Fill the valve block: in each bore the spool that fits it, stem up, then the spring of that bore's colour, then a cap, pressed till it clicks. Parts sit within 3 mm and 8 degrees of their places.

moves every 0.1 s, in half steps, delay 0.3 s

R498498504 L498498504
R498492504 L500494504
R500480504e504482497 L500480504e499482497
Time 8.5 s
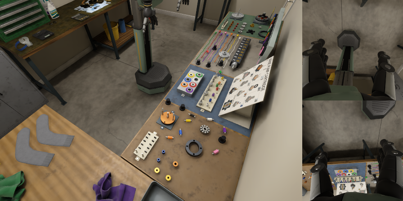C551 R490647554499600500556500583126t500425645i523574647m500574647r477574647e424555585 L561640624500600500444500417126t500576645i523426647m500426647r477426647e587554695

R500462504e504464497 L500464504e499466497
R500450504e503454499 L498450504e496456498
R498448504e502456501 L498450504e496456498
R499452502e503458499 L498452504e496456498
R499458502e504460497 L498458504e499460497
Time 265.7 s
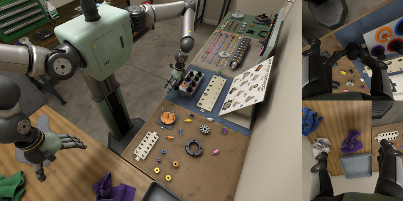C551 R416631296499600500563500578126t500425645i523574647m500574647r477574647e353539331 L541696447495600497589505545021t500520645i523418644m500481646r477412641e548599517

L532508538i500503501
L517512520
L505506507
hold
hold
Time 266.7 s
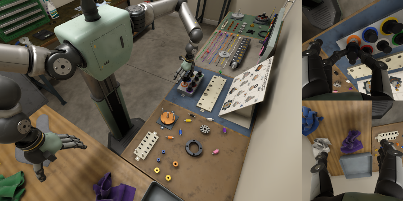C551 R416631296499600500563500578126t500425645i523574647m500574647r477574647e353539331 L554696459496600498589505545021t500520645i523422645m500481646r477412640e541598527

L499530502
L499530502
L497526501
L497522501
L497516501
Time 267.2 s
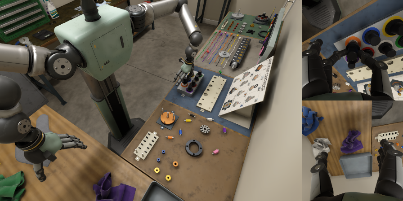C551 R416631296499600500563500578126t500425645i523574647m500574647r477574647e353539331 L554703459496600498589505545021t500520645i523422645m500481646r477412640e542600526

L499510502
L497508501
L497510501
L497512501
L499514502
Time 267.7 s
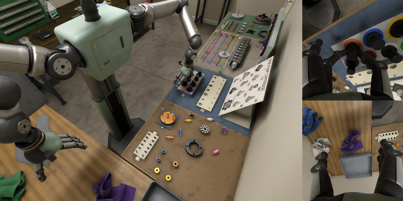C551 R416631296499600500563500578126t500425645i523574647m500574647r477574647e353539331 L554708459496600498589505545021t500520645i523422645m500481646r477412640e542601524

L499520502
L498526504
L496526503
L496528503499500502500
L496532503
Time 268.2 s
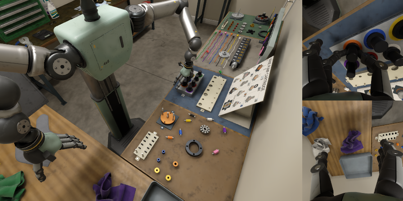C551 R416631296499600500563500578126t500425645i523574647m500574647r477574647e353539331 L554710459496600497589504545020t500519644i523422645m500481645r477412640e543602524

L498526504
L496514503
L496504503
L497500501
L497494501
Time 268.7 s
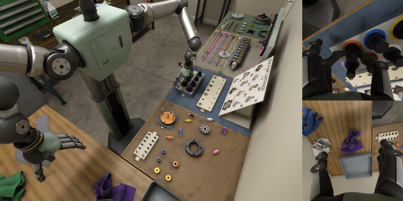C551 R415631296500600500563500578126t500425645i523574647m500574647r477574647e353539331 L554710459496600497589505545021t500519643i523422645m500481645r477412640e543602524

L497488501
L497488501
hold
hold
hold
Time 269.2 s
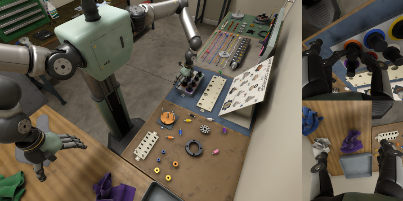C551 R416631296499600500563500578126t500425645i523574647m500574647r477574647e353539331 L554709459495600497589505545021t500520645i523422645m500481647r477412640e542602524

L499474502500498500500t500496499m500506498
L502452501500494500500t500501500m500501500
L513432497501480498500m500499500
L522424495500468500500
L529422494500464500500t500505500i500490495m500496500r500494496
L536424495502462501500t500508500i500484491m500493500
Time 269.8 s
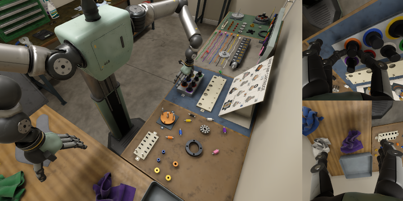C551 R416631296499600500563500578126t500425645i523574647m500574647r477574647e353539331 L555702459496600497587505548021t500520644i523422645m500481647r477412640e541599527

L537426494502462501500t500511500i500484490m500490500r500489492e508480493
L535428493502464501500t500512500i500486490m500489500e509478491
Re501502498 L525442494500472500500t500513500i500490492m500488500r500493494e510476489
Re500506500 L518458495500480500500t500510500i500493495m500491500r500493494e507472490
L512470499500488500500i500496497m500494500r500496497e504476493
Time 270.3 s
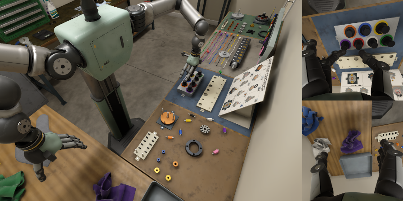C551 R416631296499600500563500578126t500425645i523574647m500574647r477574647e353539331 L565679457497600496563505577040t500529645i523406635m500471647r477404635e541594527

L504486500500494500500i500497498r500496496
Lr500497497
L499500502r500498498
hold
hold
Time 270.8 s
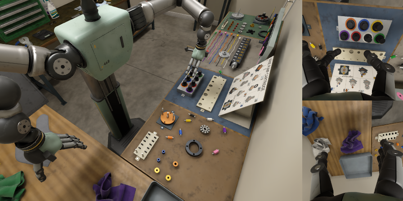C551 R416631296499600500563500578126t500425645i523574647m500574647r477574647e353539331 L568673457497600495554505584058t500539645i523397629m500463647r477399631e542590526

hold
hold
hold
hold
hold
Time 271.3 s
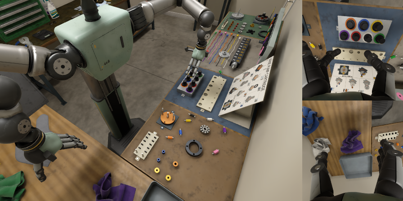C551 R416631296499600500563500578126t500425645i523574647m500574647r477574647e353539331 L568673457497600495555505584059t500539645i523397629m500463647r477398629e542590526

hold
hold
hold
hold
hold
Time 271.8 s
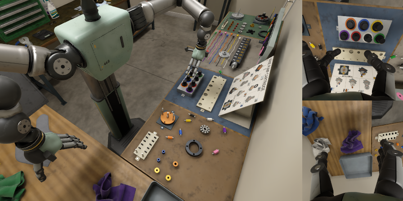C551 R416631296499600500563500578126t500425645i523574647m500574647r477574647e353539331 L568673457497600495555505584059t500539645i523397629m500463647r477398629e542590526

done
